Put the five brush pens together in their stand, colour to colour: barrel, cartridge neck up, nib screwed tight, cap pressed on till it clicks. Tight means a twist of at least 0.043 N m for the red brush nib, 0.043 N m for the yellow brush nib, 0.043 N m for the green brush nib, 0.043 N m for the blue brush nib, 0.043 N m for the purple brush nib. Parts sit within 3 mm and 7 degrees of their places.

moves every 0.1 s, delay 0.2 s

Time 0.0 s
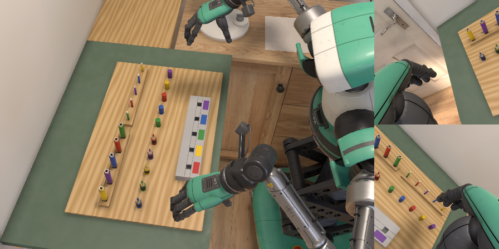C553 R519714485500600500400500497096t515488623i521606624m504606625r487607622l472604602e576705554 L511723358500600499600500504096t515512623i521394624m504394625r487393622l472396602e590723315

hold
B501505496
B504517486
B508533472
R499499495 L499502495 B512546460
B514553454
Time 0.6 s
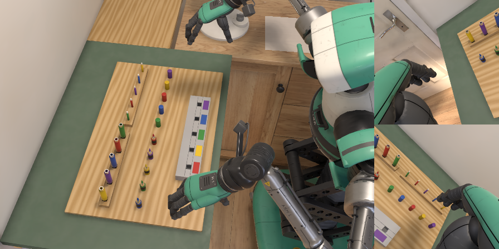C553 R520714485500600500400500499096t515488623i521606624m504606625r487607622l472604602e578705552 L509722359499600499600501501096t515512623i521394624m504394625r487393622l472396602e588723313

B514553454
B512546459
B509534470
B505518484
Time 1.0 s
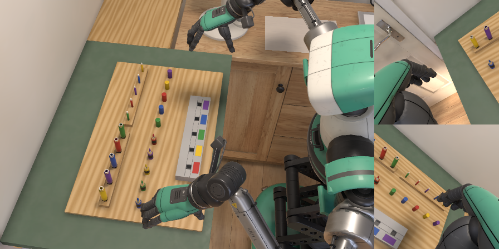C553 R521713476500600501401500512096t515488623i521606624m504606625r487607622l472604602e587705538 L494723352500600500599500489096t515512623i521394624m504394625r487393622l472396602e568723299

hold
hold
hold
hold
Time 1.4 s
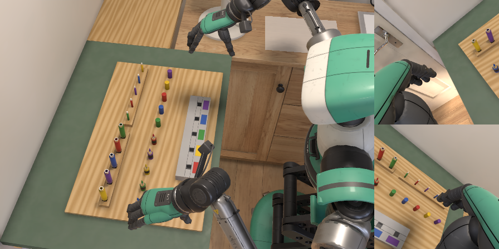C553 R521713474500600501401500516096t515488623i521606624m504606625r487607622l472604602e590705531 L489723351500600500599500485096t515512623i521394624m504394625r487393622l472396602e558723294

hold
hold
hold
hold
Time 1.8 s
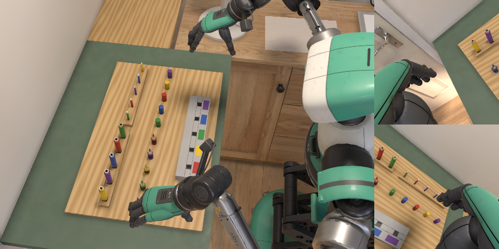C553 R521713475500600500401500516096t515488623i521606624m504606625r487607622l472604602e591705532 L489723352500600500599500485096t515512623i521394624m504394625r487393622l472396602e558723294

hold
Lr500504501
Li501500500m501500500r500524499l501512505
Li502500500m502500500r501558481l504543504
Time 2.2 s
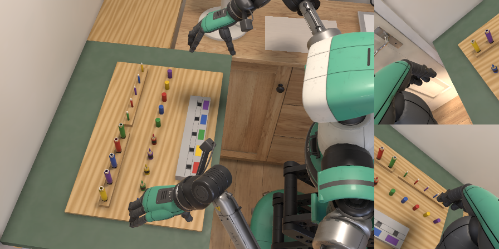C553 R521713475500600500401500516096t515488623i521606624m504606625r487607622l472604602e590705532 L489723352500600500599500485096t515512623i521394624m504394625r487393622l472396602e558723294

Lr502560455l507563481
Li502500500r503540449l506551455
Ll503523457
Ll500502476
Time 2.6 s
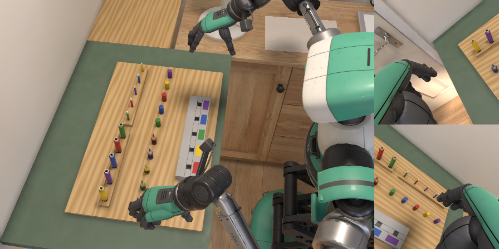C553 R521713475500600500401500516096t515488623i521606624m504606625r487607622l472604602e590705532 L489723352500600500599500485096t515512623i523394624m506394625r489456592l477450598e558723294

Ll500500494
R499499501 L499500501t500497501i500507501m500504500r500499496l500500496
R495497504 L496501505t500491501i500512501m500509500
R488494509500501500500 L491503511500501500500t500489501i500514501m500512500
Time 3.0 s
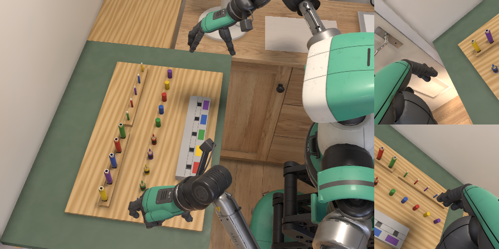C553 R521713475500600500401500516096t515488623i521606624m504606625r487607622l472604602e590705532 L489723352500600500599500485096t515512623i524395624m506394625r490461569l478461563e558723294

R477491517500503500500 L484507520500502501500t500489500i500512500m500512500
R467488525500503500500 L477511528500503502500t500489500i500511500m500512500
R459485531500504500500 L471514534501503502500t500487500i500511500m500512500
R456484534500504501500 L467516538501503502500t500486500i500511500m500512500
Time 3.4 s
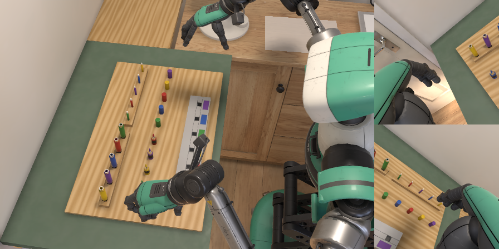C553 R514711480500600500402500518096t515488623i521606624m504606625r487607622l472604602e589705531 L485725358499600500599501483076t515500624i524411626m506407625r490460566l478461560e554724296

R454484535500505501500 L466518540501504502500t500488500i500505500m500512500
R455485534500504501500 L467519540500504502500t500496500i500505500m500505500
R459486531500504501500e482490485 L467520539500504502500t500497500m500504500
R465489526500504501500e484489485 L467521538501503503500t500497500e480504528
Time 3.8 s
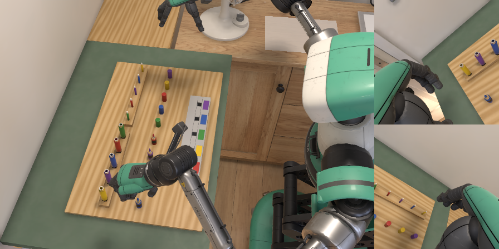C553 R496704494501600500403501524096t515488623i521606624m504606625r487607622l472604602e582703527 L472732373497600501597503478048t515485624i524422626m506422625r490460566l478461560e543727307

R475492519 L468523538501503503500t500495499i500503499m500504499l501500499
R485495511 L469524537501503503500t500501500i500501500m501501500l501500500
R494498505 L470527537501503502500t500499500i500499500
L471529534501503502500i500499500
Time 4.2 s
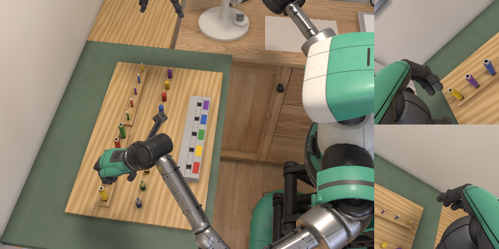C553 R484701503501600499404501528096t515488623i521606624m504606625r487607622l472604602e574699521 L458741389495600501596506473041t515481624i524426625m506425625r490460566l479461559e534729319

L476530528501503502500t500499500
L483528520500502502500
R501498500500501500500 L491522510
L497514503
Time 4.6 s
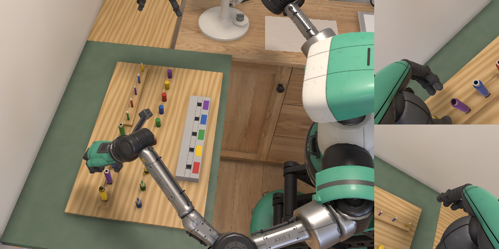C553 R483701504500600500404500528096t515488623i521606624m504606625r487607622l472604602e574698520 L448753402493600502595507469042t515481624i524425625m507425625r490460566l479461560e529732331

R501499499 L500507500501500501500
hold
hold
hold
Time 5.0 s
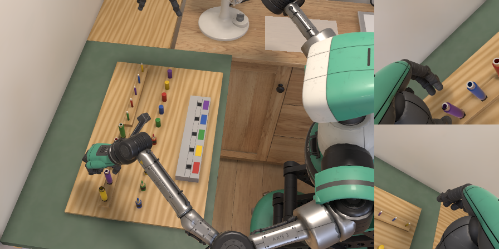C553 R483700504500600500404500528096t515488623i521606624m504606625r487607622l472604602e573698520 L446758404492600503594508468042t515481624i524425625m507425625r490460566l479461560e528735334

hold
hold
L500499499
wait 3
L501505500499500500500t500497500i500503500m500504500
L502511500498501501500t500495500i500504500m500505500
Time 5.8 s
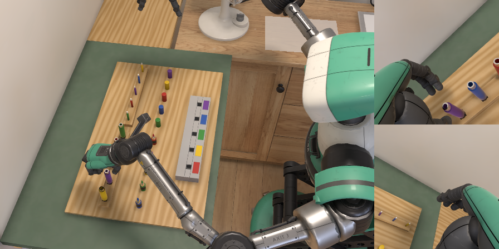C553 R483700504500600500404500528096t515488623i521606624m504606625r487607622l472604602e573698520 L446758404492600503594509468042t515481624i524425625m507425625r490460566l479461560e528735333

L502516500i500504500m500505500
L501516500t500496500i500504500m500505500
L500513500t500496500i500504500m500505500e501502498
L500509500i500504500m500505500
